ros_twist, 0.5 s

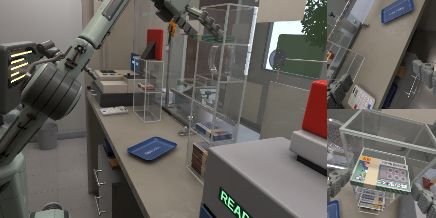R 644 -276 449, 83 0 -55, 0 -100 0, 116. L 380 258 198, 67 -33 -67, -70 -59 -41, 116. Camera 257 -877 445, 39 87 -29, 92 -39 6

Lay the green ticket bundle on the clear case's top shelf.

right_twist: {linear: {x: -0.074, y: -0.001, z: 0.015}, angular: {x: 0.00, y: -0.11, z: -0.01}}
right_gripper: {position: 0.116}
left_twist: {linear: {x: 0.000, y: 0.000, z: 0.000}, angular: {x: 0.00, y: 0.00, z: 0.00}}
left_gripper: {position: 0.116}
